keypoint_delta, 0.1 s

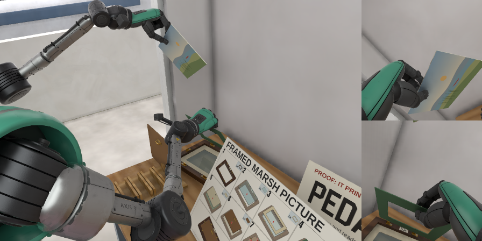R 50 531 955, 24 75 61, 63 -60 49, 0, tips 15 38 124, 23 51 125, 6 50 125, -10 43 56, -22 42 51. L -60 210 966, 48 83 30, -72 56 -40, 0, tips 15 -38 124, 24 -51 125, 3 -49 124, -10 -43 56, -22 -42 51. Base. Camera 714, -4 46 89, 100 8 0

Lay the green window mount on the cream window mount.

R500516501502499500502499500t501515494i499493497m499492495r500500500l500500500 L499500500501499499501499499t502485494i498507498m503507496r500500500l501501501 B500500500
